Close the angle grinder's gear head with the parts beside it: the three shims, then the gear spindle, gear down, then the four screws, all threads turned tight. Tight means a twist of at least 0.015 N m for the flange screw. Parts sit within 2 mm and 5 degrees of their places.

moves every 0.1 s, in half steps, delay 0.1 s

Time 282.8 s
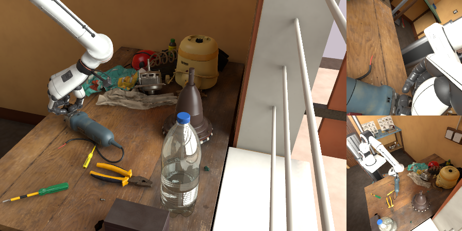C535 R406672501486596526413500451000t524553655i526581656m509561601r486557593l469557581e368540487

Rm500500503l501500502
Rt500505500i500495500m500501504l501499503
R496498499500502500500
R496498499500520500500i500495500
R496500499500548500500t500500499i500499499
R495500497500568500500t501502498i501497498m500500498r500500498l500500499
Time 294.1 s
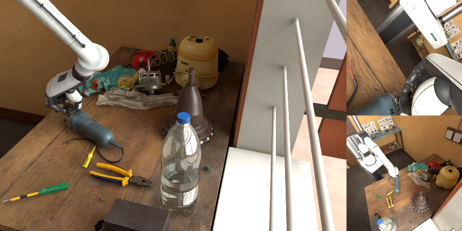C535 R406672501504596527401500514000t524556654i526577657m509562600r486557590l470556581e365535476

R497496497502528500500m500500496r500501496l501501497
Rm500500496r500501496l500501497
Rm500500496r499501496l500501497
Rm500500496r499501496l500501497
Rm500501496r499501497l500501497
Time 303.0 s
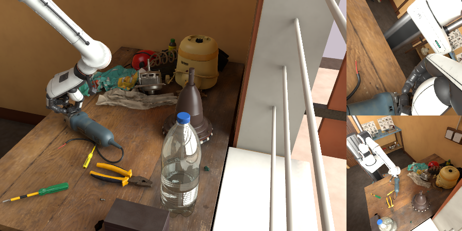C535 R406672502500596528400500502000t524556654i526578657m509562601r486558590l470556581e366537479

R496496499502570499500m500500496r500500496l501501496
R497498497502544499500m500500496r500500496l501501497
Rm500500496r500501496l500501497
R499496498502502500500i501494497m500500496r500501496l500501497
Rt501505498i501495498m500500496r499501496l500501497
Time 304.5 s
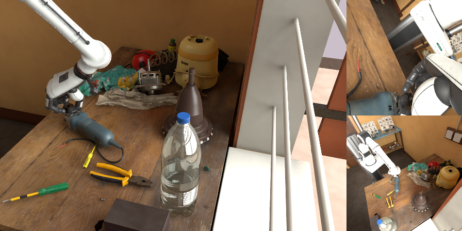C535 R406672501491595529405501468000t524553655i526581657m509563598r487556587l470556578e367539484

R502500500498456500500r499500503l500500502
Ri500499499m500500503r500500503l500500502
Rm500500503r500500503l500500502
Rl501500502
Rt500503500i500497500m500499503r500501503l501499504
R498498500500502500500t500505500i500495500
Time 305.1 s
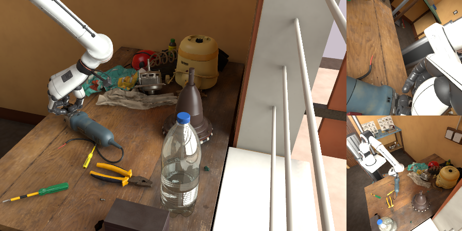C535 R406672501486596525413500450000t524553655i526581657m509563603r486556592l470556582e367540487

R496498499500508500500i500495500
R496498499500534500500t500500499i500499500
R495498497500562500500t500502498i500498498m500500499r500500499l500501499
R495498497500574500500t501504497i501496497m500500496r500500496l501500496
R497498497500576500500t501506497i501495497m500500495l501501496
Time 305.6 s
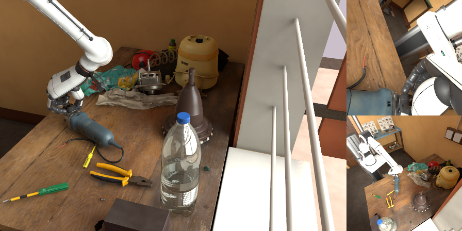C535 R406672501494596528402500481000t524556654i526578657m509562604r486557593l470556584e367538481

R496498499502576499500m500500495r500500496l501501496
R496496499502570499500m500500496r500500496l501501496
R497496497502544500500m500500496r499500496
R497498497502516499500m500500496r499501496l500501497
R498498500i501494497m500500496r500501496l500501497
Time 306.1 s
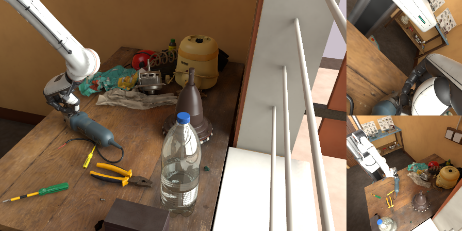C535 R406672501510596526407500536000t524556655i526578657m509562597r486557586l470557578e363533474

Rt501505498i501495498m500500496r500501496l500501497
Rt501503499i501497499
R499498498500496500500t500501499i500499499m500500501r500500501l500500501
R499498498500490500500t500499500i500501500m500500503r500500503
R499498498500466500500t500498500i500502500
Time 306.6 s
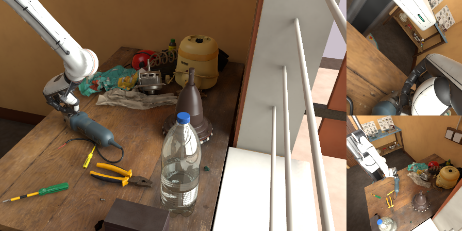C535 R406672501510596527406500534000t524556655i526578657m509562593r486557583l469558575e363534474

R499498498500440500500i500502500
R502500500500428500500m500500503r500500503l501499503
R504500501500422502500t500499500m500501505l501498505
R502500500498422501500m500501505r500500503l500498505
R502500500498428500500m500501505r500500503l500498504
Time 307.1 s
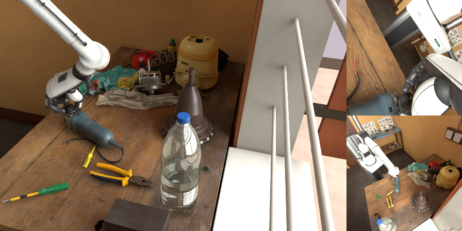C535 R406672501493595529403500475000t524554655i526580657m509562599r486557588l470556580e368539483

R500500500498454500500r500500503l500500503
R500500500m499500503r500500503l501500502
Rr499500503
Rm500499502l500500501
Rt500503500i500497500m500499502l500500501
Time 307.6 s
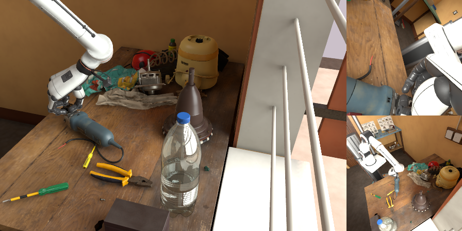C535 R406672501486596525413500450000t524554655i526580657m509563604r486557593l470555584e368540487

R498498500500502500500t500505500i500495500r500500501
R498498500500508500500i500495500
R496498499500534500500t500500499i500499499
R494500499500562500500t501502498i501497497m500500499r500500499l500500499
R495500497500576500500t501504497i501495496m500500496r500500496l501500496
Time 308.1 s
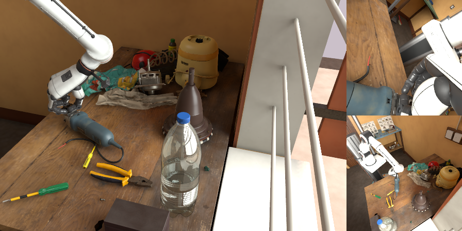C535 R406672501490596527406500467000t524556655i526578657m509561605r486557594l470555585e368539483

R497498497500576498500t501506497i501495497m500500495l501501496
R497496497502576499500m500500495r500500496l501501496
R496496499502572499500m500500495r500500496l501501496
R497496497502546500500m500500496r500501496
Rm500500496r500501496l501501497
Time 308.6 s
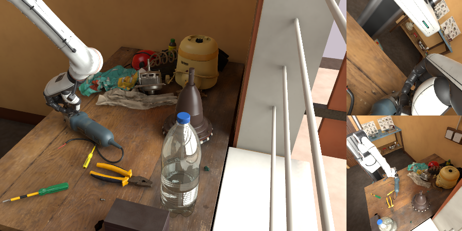C535 R406672501510596526406500534000t524556655i527577656m509562598r486557587l470556579e363534474

R498496500502502499500m500500496r500501496l500501497
Rm500500496r500501496l500501497
Rm500500496r500501496l500501497
Rt501505498i500496499r500501498
R499498498500498500500t500502499i500499499m500500501r500500501l500500501
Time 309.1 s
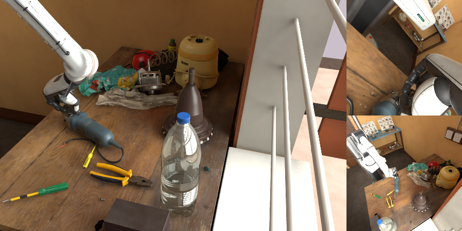C535 R406672501511596527407500536000t524556655i527577656m509562591r486558581l470558574e363533473

R499498498500492500500t500499500i500501500m500500503r500499502
R500498498500466500500t500498500i500502500
R500498498500438500500r500500501
R502500500500424500500m500500503r500499503l500499502
R502500500500424500500i500501500l500500504
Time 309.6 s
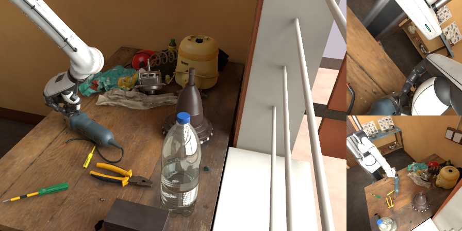C535 R406672501502595530400500504000t524554655i526579657m509562594r486558583l469558575e366537479

R502500500498424500500m500500503r499501506l501498507
R502500500498428501500m500500503r499501506
R501500502498456501500m500500503r500500506l501498504
R500500500498484500500m500500503r500500503l500500502
Rm500500503r500500502l500500502
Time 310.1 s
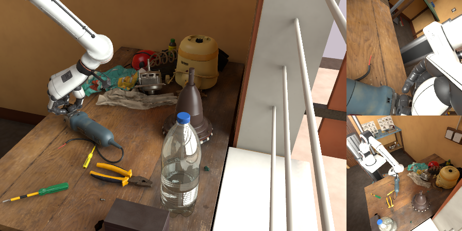C535 R406672501485595526413500451000t524554655i526580657m509561599r486557592l470555583e368540487

Rm500500503
Rt501503500i500497500m500501505r500500501
R498498500500502500500t500505500i500495500
R498500500500508500500t500505500i500495500
R496500499500534500500t500501499i500499499
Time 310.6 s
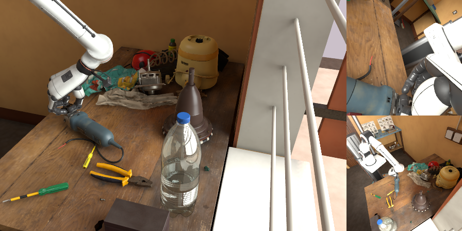C535 R406672501486596526413500451000t524556655i526578658m509562605r486557593l470555585e368540487

R494500499500562500500t501502498i501496497m500500498r500500498l501500498
R494498499500576500500t501505496i501494496m500500495r500500496l501501496
R496498499500576500500r500500496
R496498499500578498500t501506497m500500495r500500496l501501496
R494496499502572499500m500500496r500500496l501501497
